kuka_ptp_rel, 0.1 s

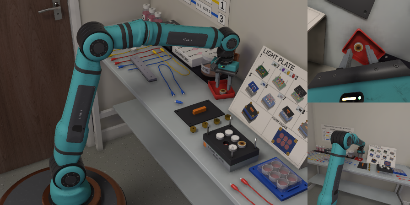R joints 2 12 92 0 76 -44, 776 -30 46, 0 0 -100, -66 75 0, 40. Base. Camera -118 -1504 1110, 30 77 -56, 93 -37 -2

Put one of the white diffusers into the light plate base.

PTP_REL {A1 -1.10, A2 -0.71, A3 -0.68, A4 0.01, A5 1.39, A6 -0.23}
